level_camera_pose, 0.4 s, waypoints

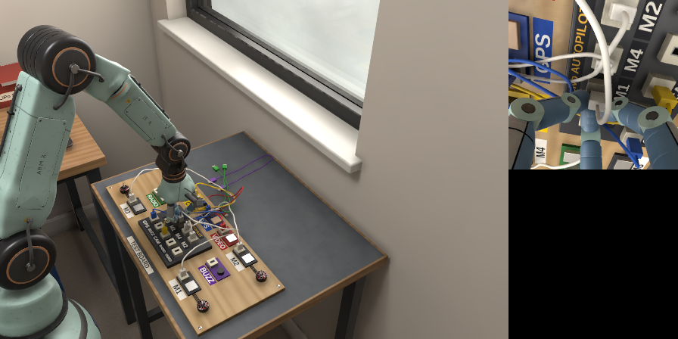R -198 884 941, -1 100 8, -97 1 -25, 0, tips 0 -11 145, 0 10 143, -3 -1 141. Base. Camera 934, 0 61 79, 100 0 0
R450721485499600508403501475000t500500500i500500500m500500500 B500500500

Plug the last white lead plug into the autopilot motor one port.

Rt500504498i500496499m499504501 B501500500
